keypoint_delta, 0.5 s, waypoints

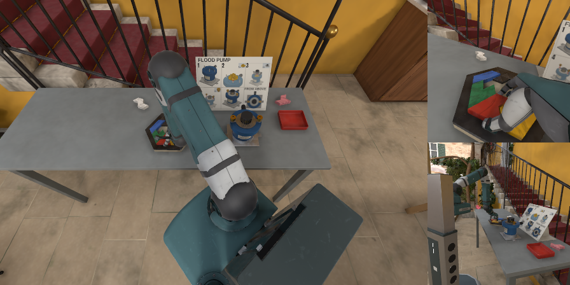R -251 810 545, -49 87 0, 1 0 100, 40, tips 16 10 124, 15 84 125, 6 45 63. Base. Head -41 57. Camera 853, 0 84 54, 100 0 0

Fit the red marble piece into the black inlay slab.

R500500500500500493500500507t500495500i500505500m500500500 B500500500 E501500
